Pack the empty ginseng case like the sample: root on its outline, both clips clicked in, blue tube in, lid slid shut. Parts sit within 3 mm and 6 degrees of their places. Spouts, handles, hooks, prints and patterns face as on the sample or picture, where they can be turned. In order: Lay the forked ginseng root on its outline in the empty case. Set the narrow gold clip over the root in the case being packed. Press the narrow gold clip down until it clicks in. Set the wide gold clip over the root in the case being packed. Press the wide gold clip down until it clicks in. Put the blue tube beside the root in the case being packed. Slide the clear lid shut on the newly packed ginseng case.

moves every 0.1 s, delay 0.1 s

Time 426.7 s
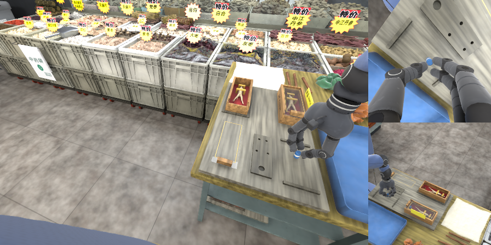C544 R596609335494600499461498592008t500484676i515516678m485514677e663484254

R493462514t500504499i500495498m500499500e488482500
R486473531499501501500t500506498i500493497m500497499e483489520
R480487545498501502500e478497538
R478496550498500502500e476502544
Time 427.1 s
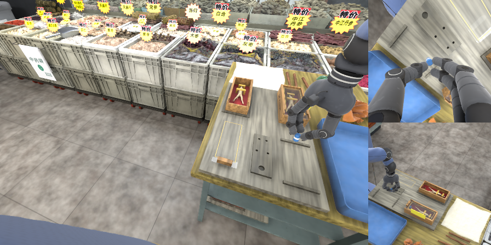C544 R592598345493600498462499593006t500485676i515515678m485512677e658478257

R478498551499500502500t500504499i500494498e475505544
R478498550499501501500t500503499m500501500e474506543
R478499549499501501500i500495498m500501501e472508543
R478499550499501502500t500502499m500502501e471509541
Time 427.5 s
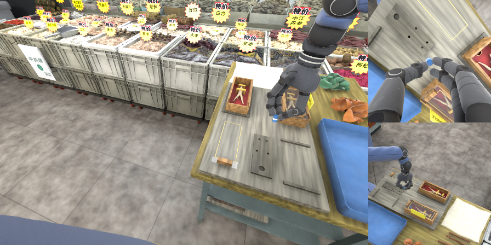C544 R582598367491599494463502593006t500485676i515516678m485512676e645479277

R478499550e469510540
R478499550500501501500e467510539
R478499549500501502500e464511539
R479499548499500502500
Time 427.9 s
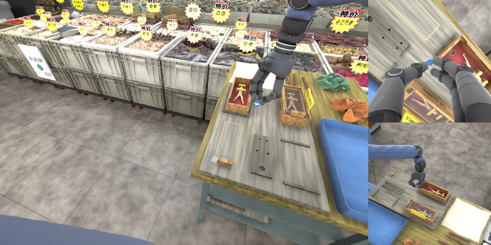C544 R572598389488599492464503593007t500485676i515516678m485513677e629482294

R481501543t500503499
R485504531500501500500
R491505519
hold
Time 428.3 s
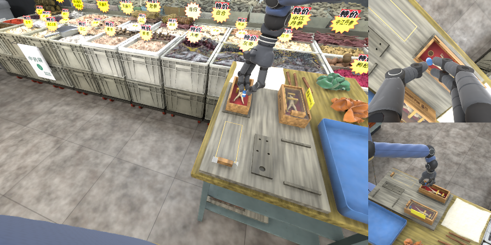C544 R565599406486598490464505593007t500485676i515516678m485513677e612488309

R499499501501500500500
hold
R498499499501500500500
hold
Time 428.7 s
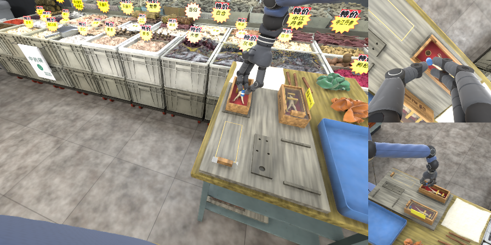C544 R565599407486599491464504593007t500485676i515516678m485513677e612488310

R499499500
hold
R499500499
R496505497
